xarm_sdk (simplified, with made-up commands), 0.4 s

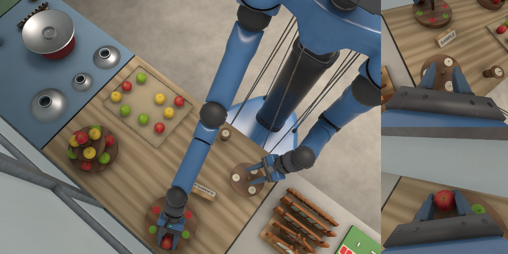R 823 -7 50, 67 29 -69, 40 -92 0, 48. L 426 97 133, 53 -43 -73, -63 -77 0, 40. Base. Camera 760 61 1373, -26 -21 -94, -62 78 0
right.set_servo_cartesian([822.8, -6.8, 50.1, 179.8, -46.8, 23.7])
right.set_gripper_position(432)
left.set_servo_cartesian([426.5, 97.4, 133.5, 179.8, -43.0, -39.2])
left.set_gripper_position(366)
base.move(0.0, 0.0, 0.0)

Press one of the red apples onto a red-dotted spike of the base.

right.set_servo_cartesian([822.7, -8.2, 53.7, 179.8, -46.1, 23.7])
right.set_gripper_position(379)
left.set_servo_cartesian([428.7, 97.0, 133.4, 179.7, -42.8, -39.1])
base.move(0.9, 0.2, 0.0)
